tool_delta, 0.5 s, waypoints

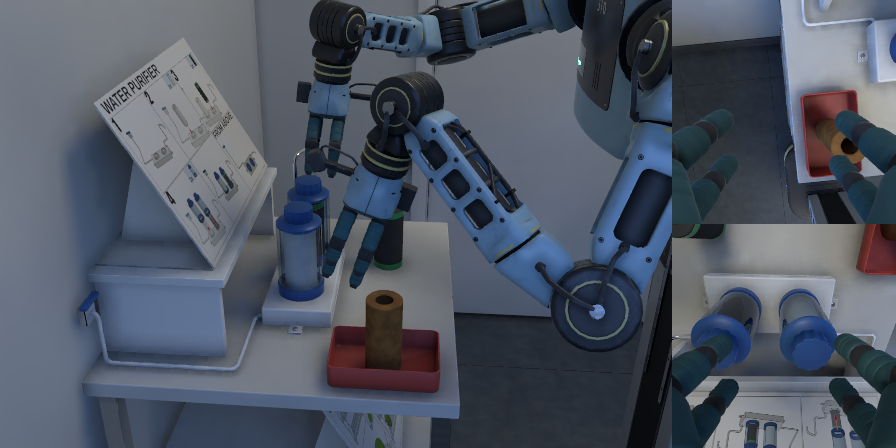R -28 444 1127, -13 99 -1, -7 -2 -100, 70, tips 19 -43 131, 19 43 131, -19 43 131, -19 -43 131. L 11 461 823, -30 95 7, 21 -1 98, 70, tips 19 43 131, 19 -43 131, -19 -43 131, -19 43 131. Base. Camera 1496, -1 45 89, 100 1 0

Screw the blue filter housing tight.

R569434449498480500501t500500500i500501500m500500500r500500500 L500501500500500500501t500500500i500500500m500499500r500501500 B500500500
